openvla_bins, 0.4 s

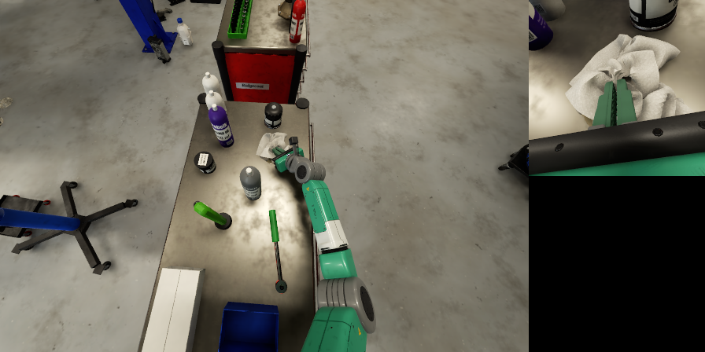R 50 -107 746, -44 -44 79, 85 -50 20, 3. Base. Camera 1651, 0 -36 -93

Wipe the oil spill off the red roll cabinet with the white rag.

107 145 122 128 128 128 0 128 128 128
